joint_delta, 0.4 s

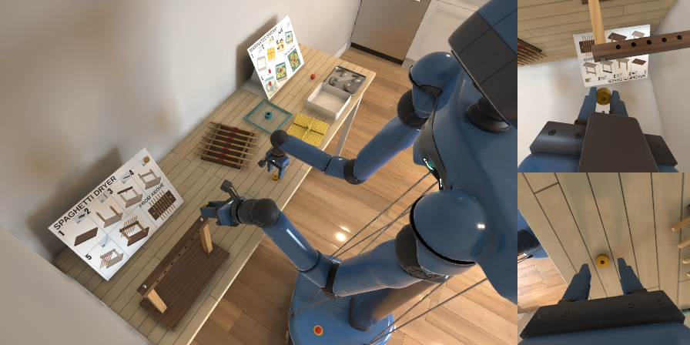R joints 14 7 89 0 -97 101, 468 -313 48, -1 0 -100, 91 -42 0, 50. L joints -11 11 126 0 -81 158, 604 110 358, 81 -16 -57, 39 87 31, 27. Torso joints 815. Base. Camera 356 560 1234, 13 -58 -81, -96 -26 4

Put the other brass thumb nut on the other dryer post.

R500494452502557500500 L500500500500500500473 B500500500
